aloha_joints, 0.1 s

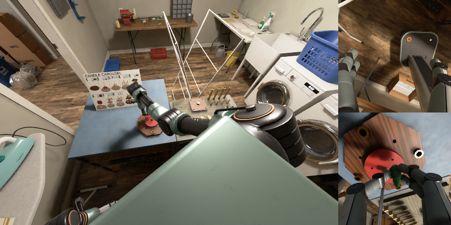R joints 40 -6 50 -12 -97 53, 588 -213 908, -11 -14 -98, 65 -76 3, 13, tips 0 -15 145, 12 14 146, -12 16 146. L joints -36 5 138 2 -102 92, 225 257 924, 0 4 -100, -3 -100 -4, 126, tips 0 75 145, 12 -74 147, -12 -74 147. Torso joints 846. Base. Camera 110 -43 1597, 45 -35 -82, -61 -79 0
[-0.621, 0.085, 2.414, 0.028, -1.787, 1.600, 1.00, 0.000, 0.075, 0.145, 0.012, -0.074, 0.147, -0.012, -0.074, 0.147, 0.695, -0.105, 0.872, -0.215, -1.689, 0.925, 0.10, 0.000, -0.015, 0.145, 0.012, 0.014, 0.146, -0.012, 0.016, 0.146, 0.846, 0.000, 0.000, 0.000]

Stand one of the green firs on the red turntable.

[-0.621, 0.084, 2.414, 0.028, -1.787, 1.599, 1.00, 0.000, 0.075, 0.145, 0.012, -0.074, 0.147, -0.012, -0.074, 0.147, 0.666, -0.131, 0.909, -0.262, -1.684, 0.867, 0.00, 0.000, -0.010, 0.144, 0.012, 0.012, 0.146, -0.012, 0.011, 0.145, 0.846, 0.000, 0.000, 0.000]
